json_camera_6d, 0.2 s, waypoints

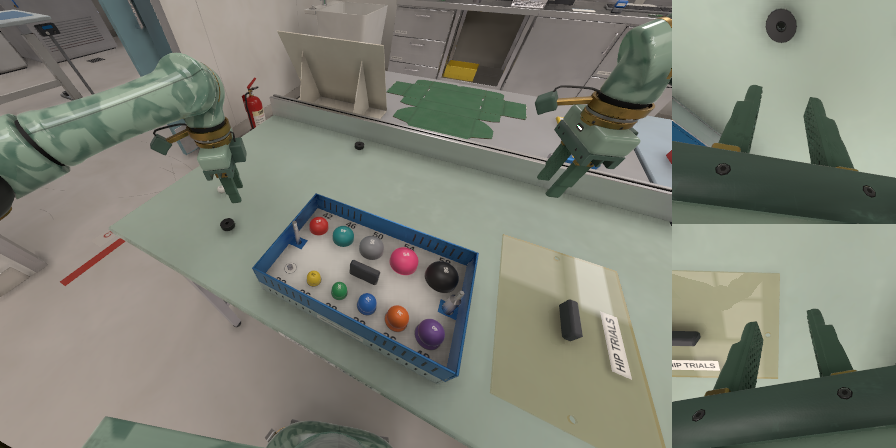R 408 -79 455, 1 65 76, 21 -75 63, 40. L -220 -74 528, 1 65 76, -19 -74 64, 38. Base. Camera 457, 0 -65 -76
{"right": {"position": [0.408, -0.079, 0.455], "rotation": [-0.977, -0.157, 0.143, 0.212, -0.746, 0.631], "gripper": 0.040}, "left": {"position": [-0.220, -0.074, 0.528], "rotation": [-0.982, 0.148, -0.115, -0.188, -0.743, 0.643], "gripper": 0.038}, "base": [0.000, 0.000, 0.000]}

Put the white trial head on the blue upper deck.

{"right": {"position": [0.408, -0.079, 0.455], "rotation": [-0.977, -0.157, 0.143, 0.212, -0.746, 0.631], "gripper": 0.040}, "left": {"position": [-0.265, -0.099, 0.572], "rotation": [-0.938, 0.268, -0.219, -0.347, -0.714, 0.608], "gripper": 0.038}, "base": [0.000, 0.000, 0.000]}
